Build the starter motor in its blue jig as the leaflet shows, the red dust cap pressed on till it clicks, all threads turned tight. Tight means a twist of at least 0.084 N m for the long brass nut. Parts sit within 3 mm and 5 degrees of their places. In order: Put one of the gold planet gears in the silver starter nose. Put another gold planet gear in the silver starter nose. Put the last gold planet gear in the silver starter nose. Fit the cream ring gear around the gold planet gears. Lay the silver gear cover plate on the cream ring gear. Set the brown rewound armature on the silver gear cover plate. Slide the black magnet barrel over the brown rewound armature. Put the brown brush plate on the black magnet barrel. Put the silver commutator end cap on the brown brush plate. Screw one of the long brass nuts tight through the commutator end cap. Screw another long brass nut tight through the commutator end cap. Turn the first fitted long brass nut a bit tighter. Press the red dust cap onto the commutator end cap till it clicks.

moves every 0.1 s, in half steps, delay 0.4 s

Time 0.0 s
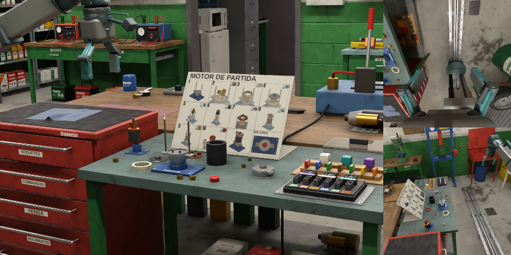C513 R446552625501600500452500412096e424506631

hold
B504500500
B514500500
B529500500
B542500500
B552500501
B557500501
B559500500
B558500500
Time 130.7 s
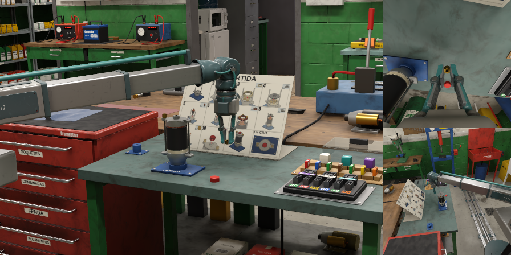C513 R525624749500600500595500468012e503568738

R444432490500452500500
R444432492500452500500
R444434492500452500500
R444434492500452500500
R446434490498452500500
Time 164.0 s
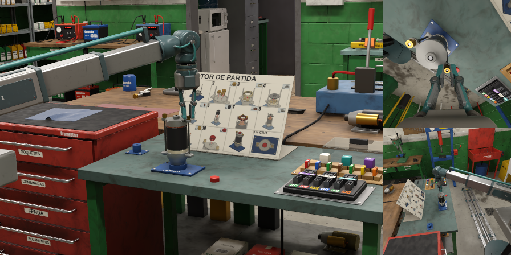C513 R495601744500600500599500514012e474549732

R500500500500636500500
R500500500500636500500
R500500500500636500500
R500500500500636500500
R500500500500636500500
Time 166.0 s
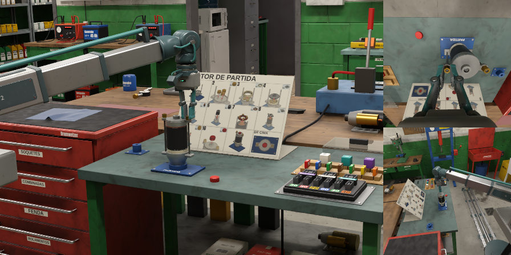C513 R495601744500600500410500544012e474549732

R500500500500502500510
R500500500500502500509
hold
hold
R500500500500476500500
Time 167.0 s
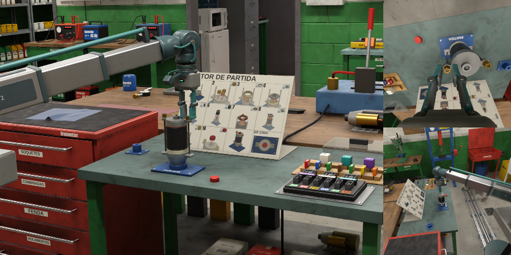C513 R495601744500600500418500557021e474549732

R500500500500360500500
R500500500500360500500
R500500500500360500500
R500500500500360500500
R500500500500360500500
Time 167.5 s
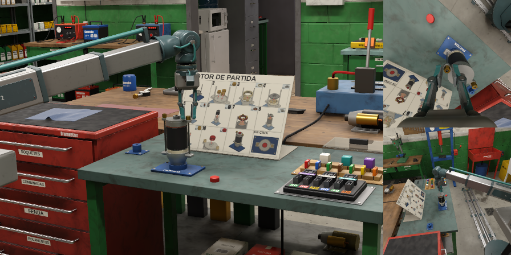C513 R495601744500600500403500475021e474549732

R500500500500362500500
R500500500500362500500
R500500500500360500500
R500500500500360500500
R500500500500360500500
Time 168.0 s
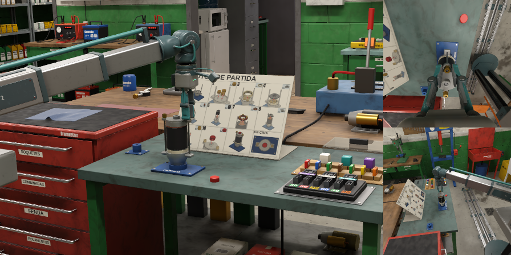C513 R495601744500600500469500405021e473549732

R500500500500360500500
R500500500500360500500
R500500500500362500500
R500500500500362500500
R500500500500362500500
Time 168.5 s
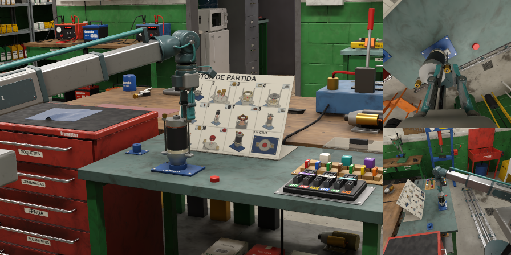C513 R495601744500600500562500422021e473549732

R500500500500360500500
R500488500500384500500
R500464500500426500500
R494448504500460500500
R484446508500472500500
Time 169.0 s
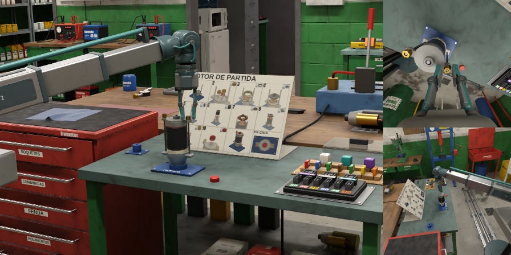C513 R495601744500600500600500509021e474549731

R474460515500468500500
R465474519500460500500
R461488521500456500500
R459496523500452500500
R457500525500450500500
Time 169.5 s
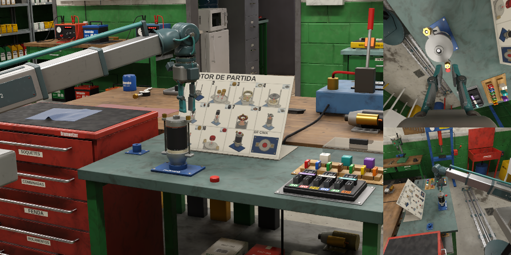C513 R494596744500600500581500558021e473543732

R455502525500450500500
R455502523500450500500
R457502523500450500500
R461506523500454500500
R467512519500460500500
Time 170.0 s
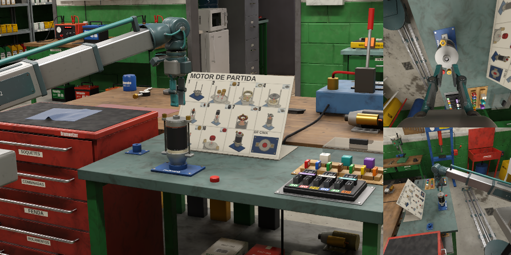C513 R486591749500600500558500582021e466540736

R476522513500470500500
R484534510500482500500
R490542506
R496544502
R498534500
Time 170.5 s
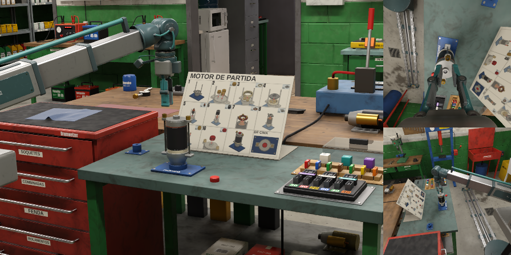C513 R478592754500600500527500596021e458541740

R500522500
R500510500
hold
hold
R500500500500500500479
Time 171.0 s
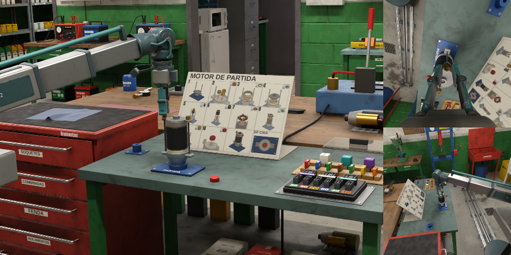C513 R475600755500600500519500598021e456548740

hold
hold
hold
hold
hold
R500500500500508500500
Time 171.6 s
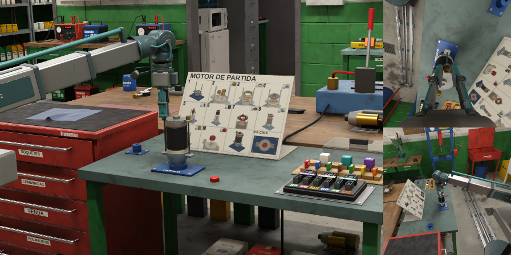C513 R475601755500600500519500598019e456549740

R500500500500546500500
R500500500500590500500
R500500500500624500500
R500500500500640500500
R500500500500644500500
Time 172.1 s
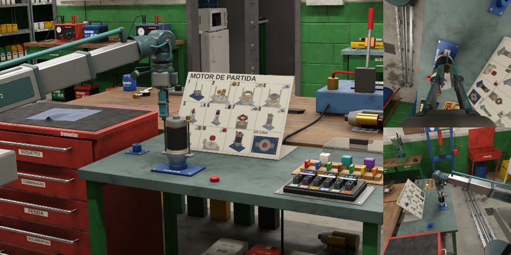C513 R475601755500600500520500598012e456549740

R500500500500646500500
R500500500500646500500
R500500500500646500500
R500500500500646500500
R500500500500646500500
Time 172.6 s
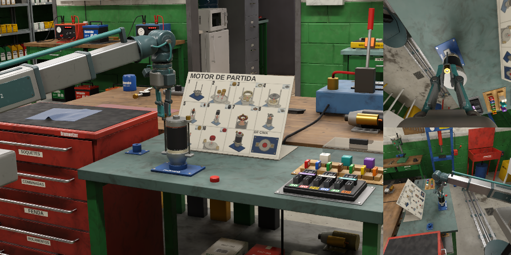C513 R475601755500600500584500554012e456549740

R500500500500648500500
R500500500500648500500
R500500500500648500500
R500500500500646500500
R500500500500646500500
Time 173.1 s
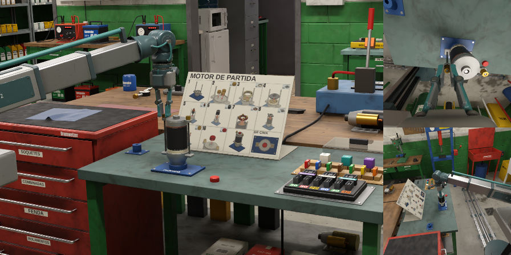C513 R476601755500600500590500456012e456549740

R500500500500646500500
R500500500500648500500
R500500500500640500500
R500500500500602500500
R500500500500558500500
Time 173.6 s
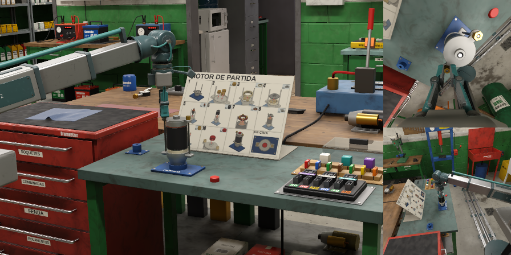C513 R476601755500600500517500402012e456549740

hold
hold
hold
hold
R500500500500502500510
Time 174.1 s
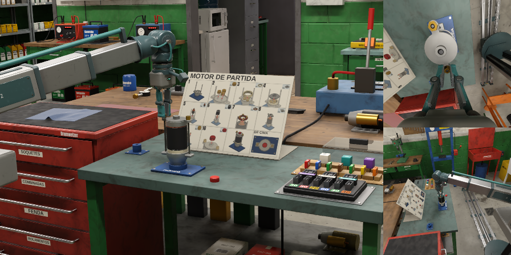C513 R476601755500600500434500425012e456549740

R500500500500502500509
hold
hold
R500486500
R500464500
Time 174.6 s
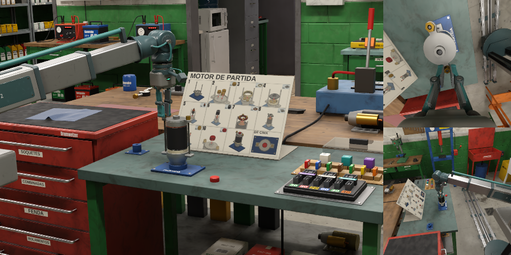C513 R476601755500600500429500429016e456549740

R514450486500502500525
R541454461500506500500
R568472434500508500500
R589496412500510500500
R599514403500510500500
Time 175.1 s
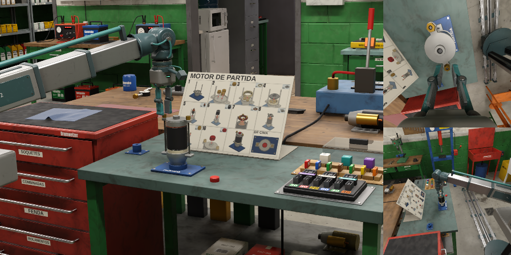C513 R476598755500600500429500430021e456547740

R603522399500512500500
R603526399500512500500
R603530401500512500500
R595548407498510500500
R582574420498510500500
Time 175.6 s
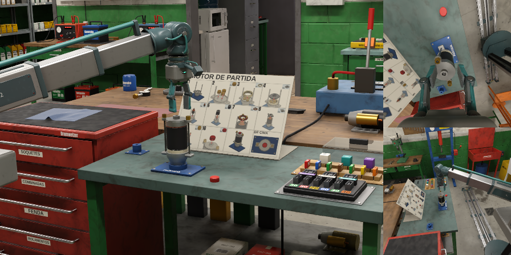C513 R489595742500600500425500434046e468543729

R560602440
R537622465500504498500
R517634482
R506636494
R500624498
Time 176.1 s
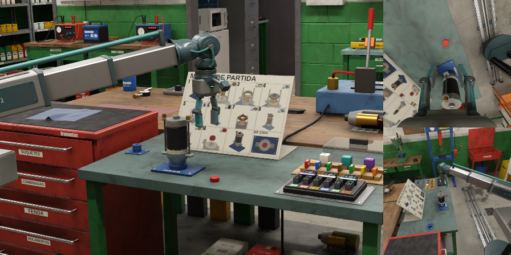C513 R509603722499600500420499440046e487550713

R500600498
R500566500
R500534500
hold
hold
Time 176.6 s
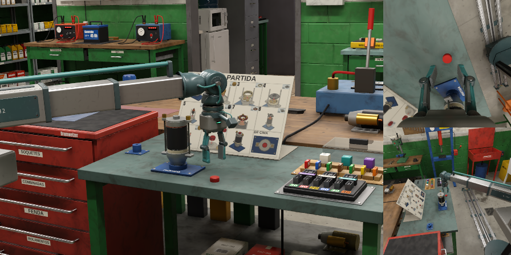C513 R514632718500600500419500441046e491573709

hold
R500514500
R498526500
R498534500
R500532500
R500524500
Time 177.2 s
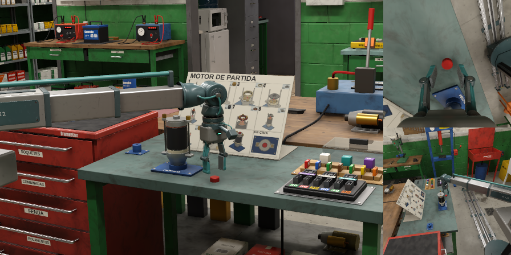C513 R514638718500600500419500441046e490581709

hold
hold
hold
R500500500500500500460
R500500500500500500460
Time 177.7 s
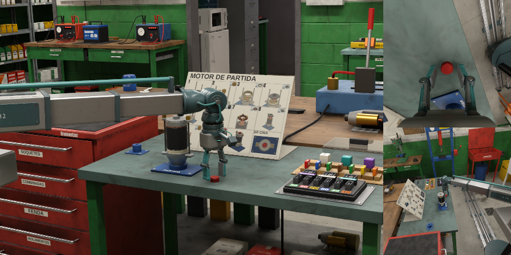C513 R514643718500600500419500441046e490585709

R500500500500500500460
hold
R500500500500500500462
hold
hold
hold
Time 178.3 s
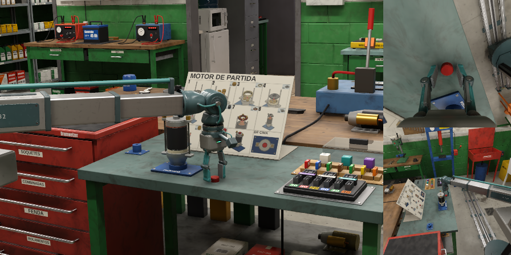C513 R514644718500600500419500441038e490586709

R500488500
R500468500
R500440500
R500410500
R500388500
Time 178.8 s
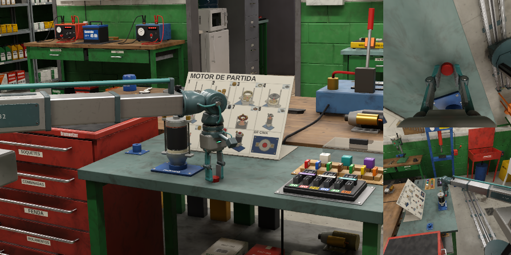C513 R514644718500600500419500441028e490586709

R500374500
R494370506
R486372516
R471382533500506500500
R452398553500516500500
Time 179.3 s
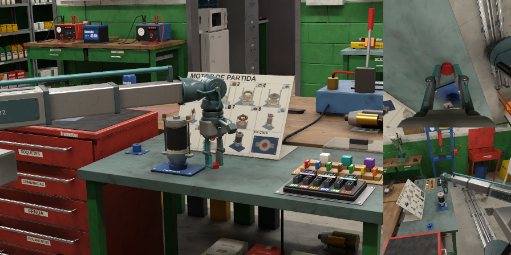C513 R514631718500600500419500441028e490574709

R436416572500526502500
R426436584500530502500
R419450592500530500500
R415456594500530500500
R417464592500530500500
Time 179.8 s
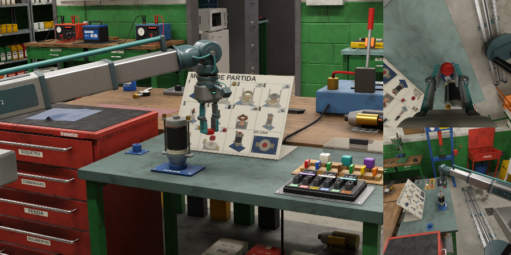C513 R510605722500600500417500444028e487552712

R421472588500528500500
R438490570500522500500
R461516545
R481528519502506502500
hold
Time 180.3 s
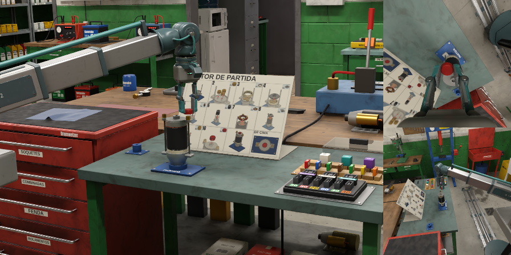C513 R493594740500600500407500463028e472542728

hold
R500502500
hold
hold
hold
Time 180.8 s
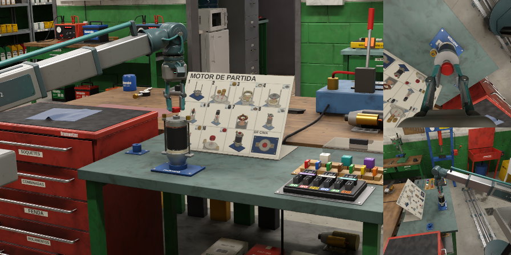C513 R485596749500600500404500472028e465544736

R500504502492500498500
R500508506484500496500
R500510508480500493500
R500508508482500493500
R500508504488500496500
R500510500
R498508498
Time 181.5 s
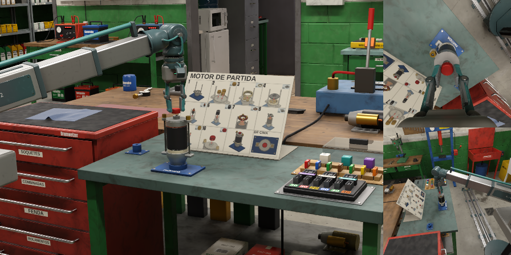C513 R485597750501600497404500472028e464545738

R498506496
hold
R500502496
R502502498
R506502498
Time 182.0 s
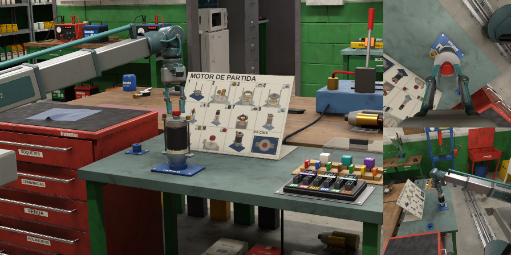C513 R485598751503599489404500472028e463547743

R506504498502500502500
R504504498506500502500
R502502498510500502500
R500500498514500502500
R500500498514500502500
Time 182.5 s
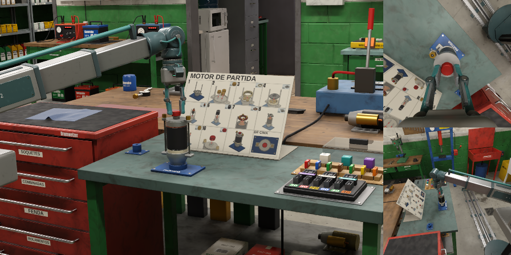C513 R485599750503599489404500472028e463547742

R500500498514500504500
hold
hold
hold
hold
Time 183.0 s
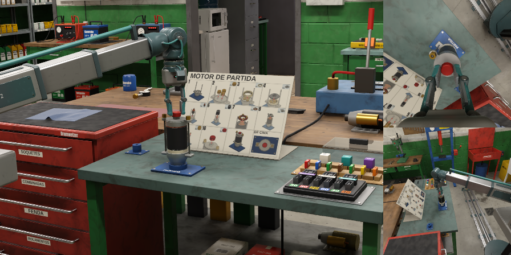C513 R485599750501600496404500472028e464547738

R500508500
R500514500
R500520500
R500520500
R500522500
R500528500
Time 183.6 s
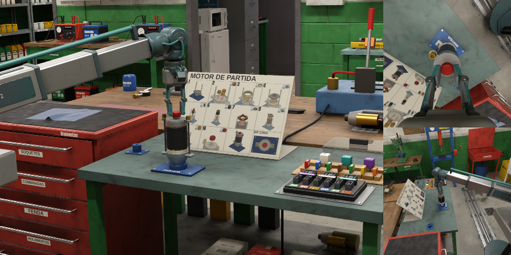C513 R485599750500600500404500472028e465547736

hold
R500526500
hold
hold
hold
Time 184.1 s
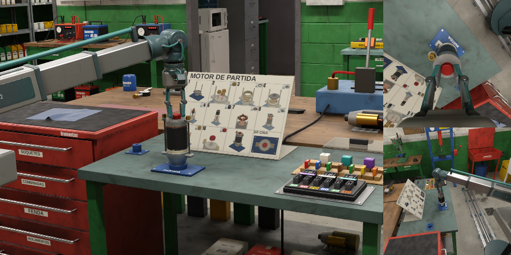C513 R485601750500600500404500472028e465549736

R500510500
R500498500
R500496500
hold
hold
R500496500500500500510
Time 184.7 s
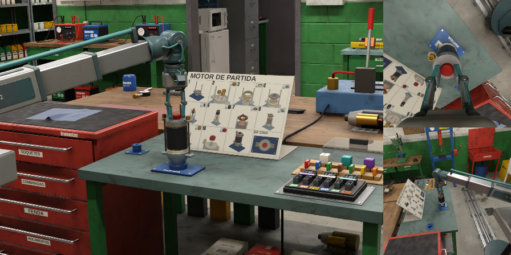C513 R485602750500600500404500472028e465549736

hold
hold
hold
R500498500
R500480500
R498454498
